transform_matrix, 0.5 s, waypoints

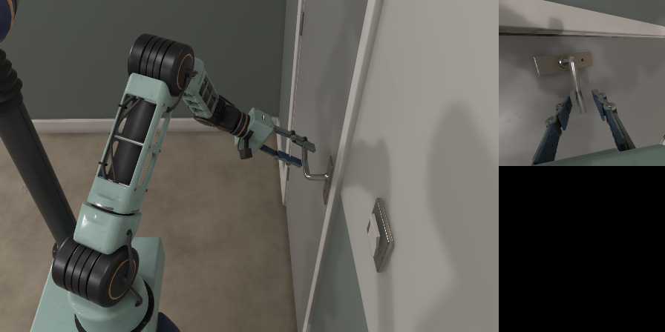R 437 457 1022, 85 -2 -53, -53 -8 -84, 50. Camera 281 -420 1896, 1 69 -72, 100 -2 0
matrix: 0.030 -0.531 0.847 0.437 -0.996 -0.084 -0.018 0.457 0.080 -0.843 -0.532 1.022; gripper: 0.050

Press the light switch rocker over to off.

matrix: 0.100 -0.608 0.787 0.403 -0.995 -0.080 0.064 0.384 0.024 -0.789 -0.613 1.064
